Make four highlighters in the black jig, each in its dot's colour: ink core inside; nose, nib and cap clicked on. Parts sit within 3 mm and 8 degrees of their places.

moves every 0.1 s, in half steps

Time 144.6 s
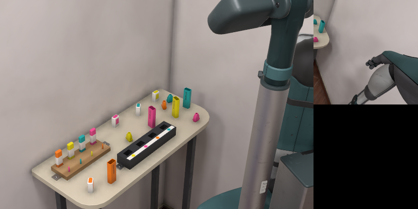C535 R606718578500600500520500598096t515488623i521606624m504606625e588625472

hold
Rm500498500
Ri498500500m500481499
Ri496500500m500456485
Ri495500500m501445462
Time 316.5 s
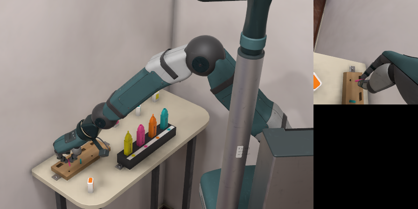C535 R445757545494594535401500484000t515539624i516555625m506544568e538648517

R538434524499508502500
R567434540499514504500
R591448555499518504500
R604460566499522504500
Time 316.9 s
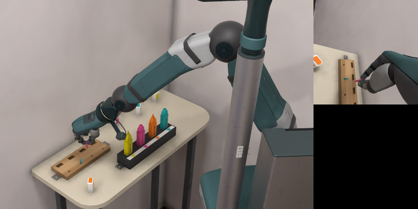C535 R457745552494594535400497493000t515539624i516555625m506544568e552638517

R609466569499524506500
R609468569499526506500
R609468569501526504500
R602470566501526504500
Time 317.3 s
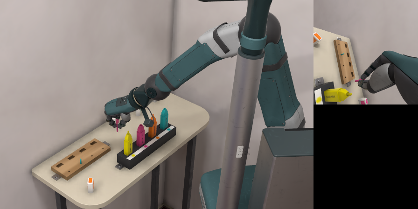C535 R483737567496593535401491514000t515539624i516555625m506544568e568630516

R595474562501524504500
R576480552501520504500
R556486538500516502500
R535492525
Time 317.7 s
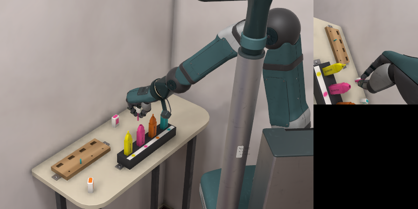C535 R497733575498593536404488527000t515539624i516555625m506544568e578627513

R518496514502504500500
R508498508
hold
hold
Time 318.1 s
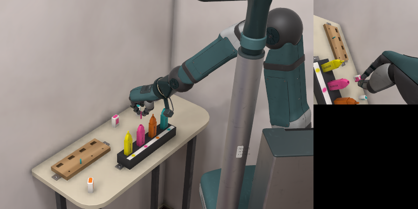C535 R498733577499593537405488527000t515539624i516555625m506544568e579627513

hold
R503506495498500499500
R506514490497500497500
R506518490
R503518493
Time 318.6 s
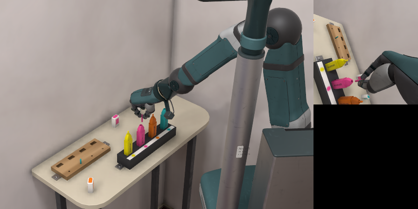C535 R499735576500594535404490527000t515539624i516555625m506544568e579627513

R500516500
R497512505
R496508507
R496506507
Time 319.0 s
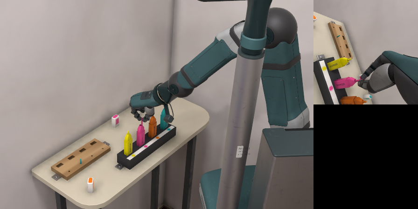C535 R499738576500594535404490527000t515539624i516555625m506544568e577628515

R496506509
R496508507500502500500
R497508505
R500508500
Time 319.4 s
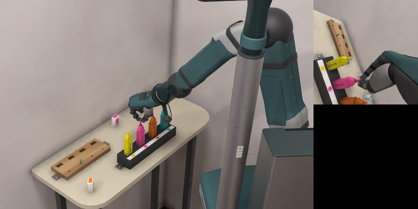C535 R498740577500594535405490528000t515539624i516555625m506544568e575628517

R501510498500500500500
R503510495
R501510498
hold
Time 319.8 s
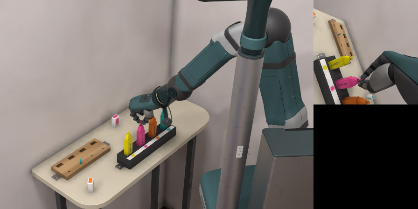C535 R499742577500594535405490528000t515539624i516555625m506544568e574629517

R500504500
hold
R500500500
hold
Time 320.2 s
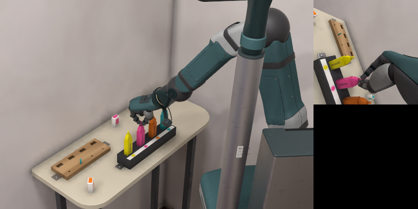C535 R498742577500594535405490528000t515539624i516555625m506544568e573629518

Rt501502500
Rt500501500i500499500
Rt500499500i500501500
Rt500497500i500503500
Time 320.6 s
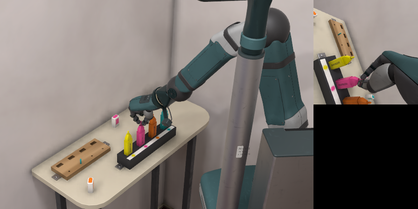C535 R498742577500594535405490528000t515538624i516556625m506544568e573629518

Rt500495500i499505500
Rt500493500i499508500m500500502
Rt500494500m500499503
Rm500499504
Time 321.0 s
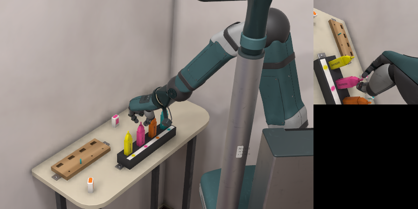C535 R498742577500594535405490528007t515531624i515563625m506543571e573629518

Rm500500502
Rm500500502
R500498500m500501502
R500490502496504499500
R499480504489508496500
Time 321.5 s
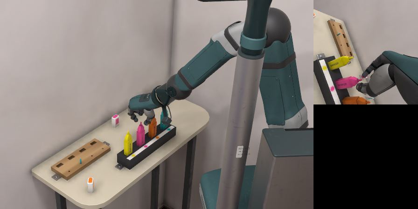C535 R498741577501594534405490529009t515530624i515564625m506544574e574629517

R494480508476518493500
R487484513465528490500
R482492519458536485500
R480496519457538483500
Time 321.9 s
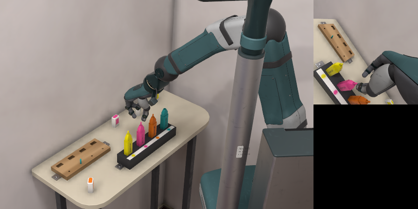C535 R496738579514599504414510550009t515530624i515564625m506544574e572630520

R485502516464536486500
R490506511473530488500
R497508507484518492500
R499508504493508496500
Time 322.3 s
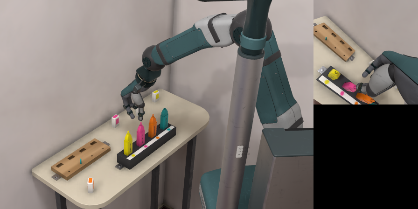C535 R494739580520597484425526561009t515530624i515564625m506544574e565634526

R500512500
R502516500
R500516500
R500518500
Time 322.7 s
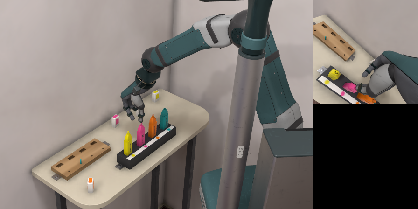C535 R494741580520597483426526562011t515528624i515564625m506544574e564634527

R500520500
R502520500
hold
Rt502505500
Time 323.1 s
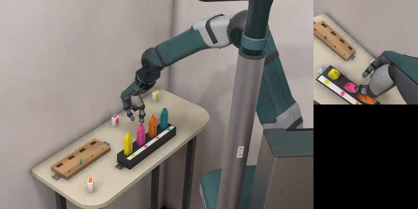C535 R494742581520596483426526562013t513526624i515564625m506544574e563635527

hold
Rt503506500
Rt504507500
Rt504508500
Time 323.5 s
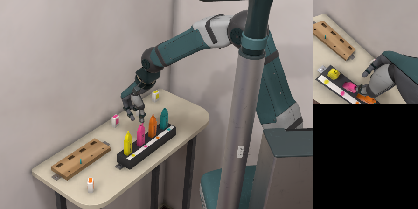C535 R494741581521596483426527562013t513526625i515564625m506544574e563635527

R499516496t504508499
R499506496t505509499
R499496496
R497488497
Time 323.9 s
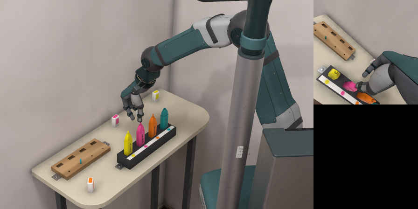C535 R494740580521596483426527562006t518533624i515564625m506544574e564635527

R490482492505494503500t500503499
R465494475510478506500t498498500i500499500
R438514457516462507500t497496500
R413534443523450509500
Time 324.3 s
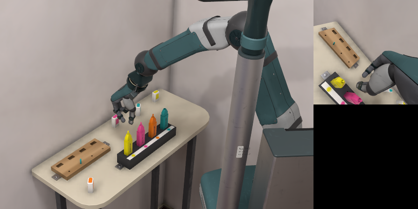C535 R487740576520598493417521551006t516533624i515564625m506544574e562635525

R398544432529442512500
R396548424532438513500
R398546423532442513500t500499500
R408542433527452512500
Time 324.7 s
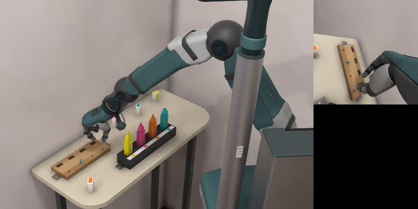C535 R463751562507597524401505510008t515531624i515564625m506544574e551640522

R423536444523460511500
R447532459516472508500
R467528473510484506500
R484524485505492503500
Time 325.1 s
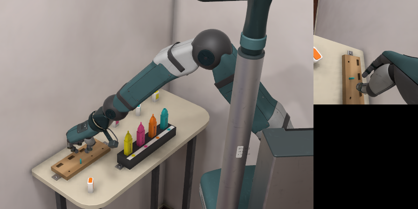C535 R452757555498594535400501492008t515530624i515564625m506544574e542645521

R494518491
R499510496
R500504498500500502500
hold
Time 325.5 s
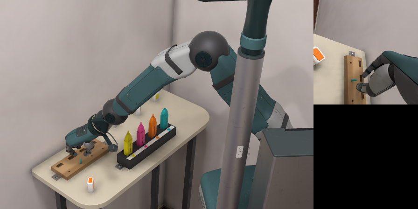C535 R452759555497594535400500491008t515530624i515564625m506544574e541647521

hold
R500506500
R500512500
R500520500
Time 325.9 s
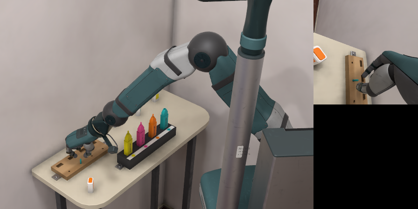C535 R452761555497594535400500491008t515530624i515564625m506544574e540647521

R500526500
R500524500
R500514500
R500506500
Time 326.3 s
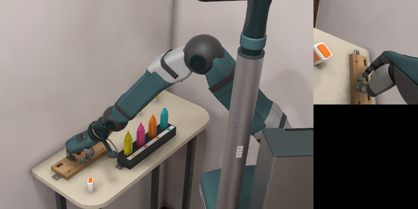C535 R452765555497594535400500492008t515530624i515564625m506544574e538650522

hold
hold
R502500500t500504500i500496500
hold
Ri500495500
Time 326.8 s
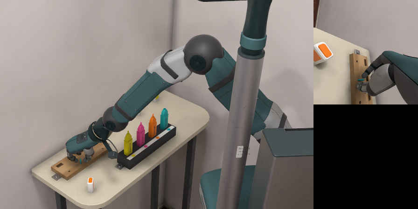C535 R452765555497594535400500491006t515532624i515562625m506544574e538650522

R500500500t500503500i501495500
Rt500503500
Rt500503500
Ri500497499
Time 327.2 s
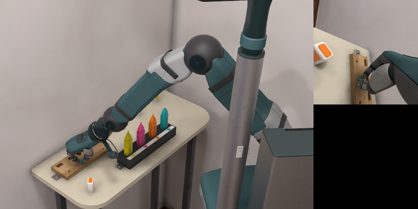C535 R452765555497594535400500491000t515536624i516556625m506544574e538650522

Rt500502499i500496499m500500497
Rt500501500i500499500m500499500
R500494500t500502499i500498499m500500499
R500488500m500500498
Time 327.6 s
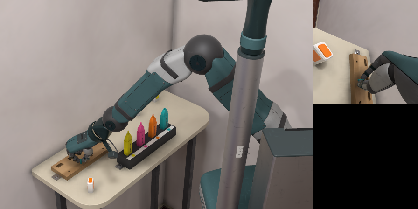C535 R452765555497594535400500491000t515537624i516555625m506543573e538650522

R500482500t500503499m500500497
R500478500m500500497
R500480500
R502484500i500498500m500500498
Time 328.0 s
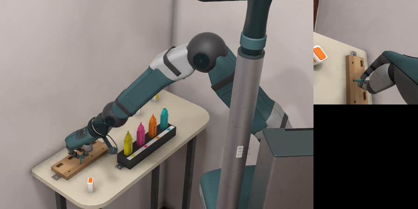C535 R452761555497594535400500491000t515538624i516555625m506544570e540648521

Rt500502500
hold
hold
hold
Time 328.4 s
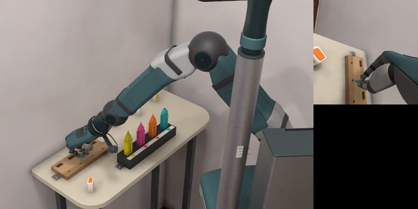C535 R452760555497594535400500491000t515538624i516555625m506544568e540647521

R500488500
R503474503t500503499i500497499
R520450514500504500500
R540436530500510500500
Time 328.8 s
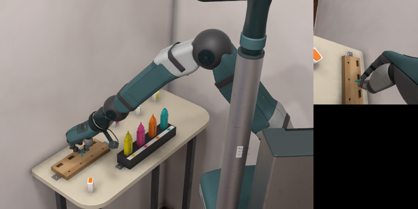C535 R452756555497594535400500492000t515538624i516555625m506544568e544644520

R567440550499516504500
R592456567499522504500
R602466577499524504500
R605472580501526504500
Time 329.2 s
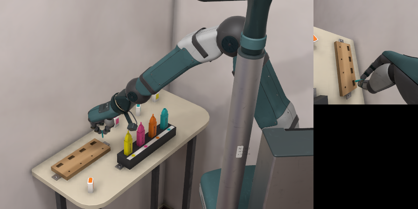C535 R468745566499594535400497505000t515538624i516555625m506544568e558635520

R608474582501528504500
R608474583500530502500
R608474583500530502500
R608476582501530504500
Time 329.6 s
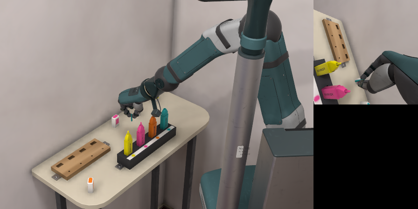C535 R493738584503594535404493528000t515538624i516555625m506544568e571630520

R603476579501530504500
R596478574500528502500
R578484562502522501500
R560488545502516501500
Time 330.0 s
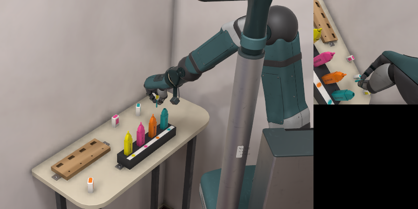C535 R512734597507594534412490546000t515538624i516555625m506544568e579628519

R538492530502510500500
R521496518500506500500
R510498508
hold
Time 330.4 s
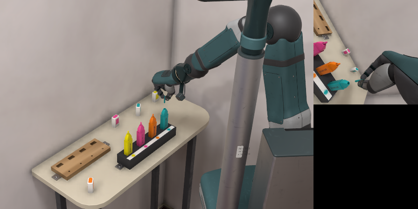C535 R517733601509594534414489550000t515538624i516555625m506544568e580628519

R502500501
hold
hold
hold
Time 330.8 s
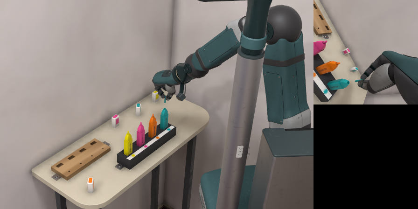C535 R517733601509594534414490550000t515538624i516555625m506544568e581628519

R504506493502498501500
R505514486504498501500
R505518486
R503520493
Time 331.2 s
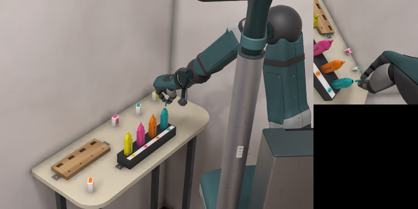C535 R518735599508593536414488549000t515538624i516555625m506544568e580628519

R500518500
R497514507t501502500
R496508509
R498506509
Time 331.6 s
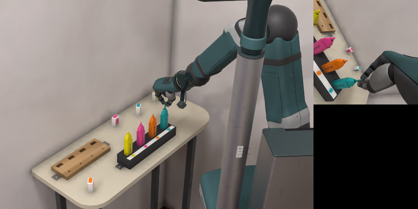C535 R518738601508593536414488549000t516538624i516554625m506544568e579629521

R498508509
R498508509
R499508504
R500508500t500502499m500500501
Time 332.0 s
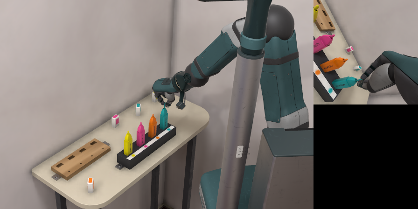C535 R517740602508593536414488549000t516538624i516554625m506544568e577629523

R501508498t500501500i500498500
R501510498m500500502
R501508498
R501506498t500502499
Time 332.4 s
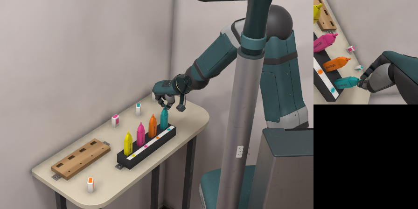C535 R517742601508593536414488549000t515537625i516554626m506544570e577630524

R500504500m500500501
hold
Rm500500501
Rt500501500m500500501
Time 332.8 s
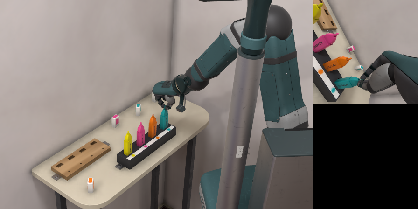C535 R517742601508593536414488549000t515537624i516554626m506543571e576630525

Ri500499500
hold
Rt500499500i500501500m500500499
Rt500497500i500503500
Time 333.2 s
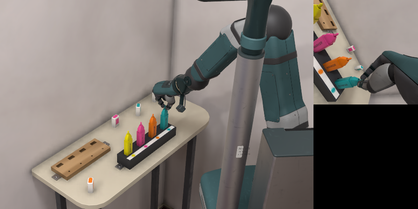C535 R517742601508593536414488549000t515536625i516555626m506543571e576630525

Rt500495500i499505500
Rt500493500i499509500m500500501
Rt500495500m500500502
Rm500500502
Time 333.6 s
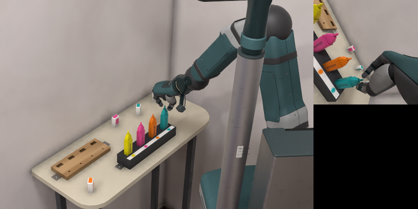C535 R517742601508593536414488549008t515530624i515563626m507544572e576630525

Rm500500502
hold
R500498500
R500488502496504501500
R501480504488508501500
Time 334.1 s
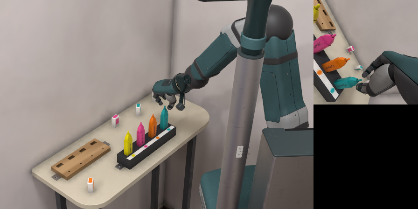C535 R518741602508594534415489551009t515530624i515564626m507544574e577630524

R496480509473518500500
R490484517461528499500
R487492522452536497500
R485498522452540495500
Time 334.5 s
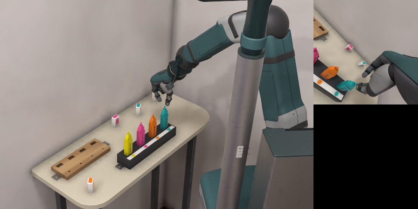C535 R516738604513599502428508569009t515530624i515564626m507544574e575631527

R488502519457536494500
R493504514468530493500
R498506509483518496500
R501510504493508497500
